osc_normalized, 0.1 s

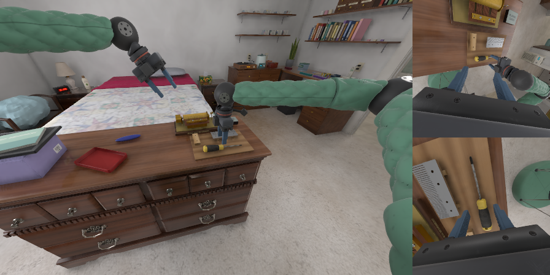R 663 -135 78, 0 0 -100, -99 -13 0, 54. L 716 93 293, -1 -53 -85, 0 -85 53, 58. Base. Head -6 35. Camera 143 -9 461, 81 -8 -58, -10 -100 0

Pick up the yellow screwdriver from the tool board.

[0.000, 0.000, 0.000, 0.000, 0.000, 0.000, 0.02, 0.051, -0.140, 0.023, -0.044, -0.005, -0.003, -0.05, 0.000, 0.000, 0.000, 0.000, 0.000]
